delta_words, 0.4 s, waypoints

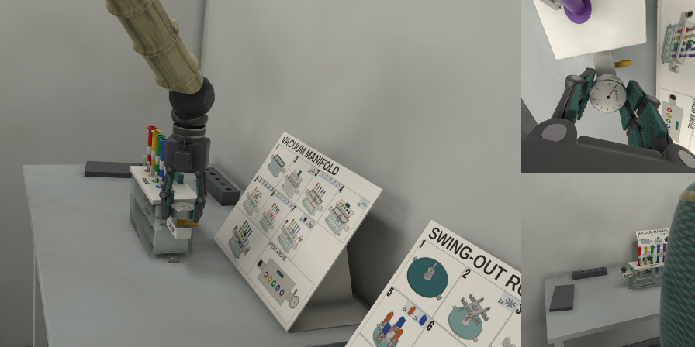R -110 439 1201, 0 100 0, 100 0 -9, 48. Camera 576, 3 28 96, 99 -10 0

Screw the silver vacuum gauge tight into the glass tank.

R down 1 tipnear 1 cw 51 close 5
